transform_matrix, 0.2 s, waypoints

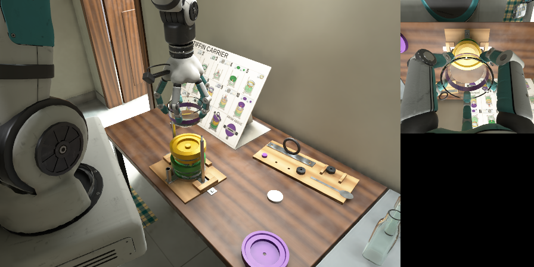R 390 262 995, 0 0 -100, 67 74 0, 90, tips 0 -53 146, 49 -17 146, 31 42 146, -32 43 146, -50 -17 146. Base. Camera 132 -368 1384, 35 74 -57, 89 -45 -3
matrix: -0.743 0.669 0.001 0.390 0.669 0.743 0.000 0.262 -0.001 0.000 -1.000 0.995; gripper: 0.090; thumb: 0.000 -0.053 0.146; index: 0.049 -0.017 0.146; middle: 0.031 0.042 0.146; ring: -0.032 0.043 0.146; little: -0.050 -0.017 0.146
base: 0.000 0.000 0.000

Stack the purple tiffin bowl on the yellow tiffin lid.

matrix: -0.743 0.669 0.001 0.388 0.669 0.743 0.000 0.262 -0.001 0.000 -1.000 0.981; gripper: 0.075; thumb: 0.000 -0.040 0.144; index: 0.034 -0.012 0.143; middle: 0.020 0.028 0.143; ring: -0.020 0.027 0.143; little: -0.033 -0.010 0.143
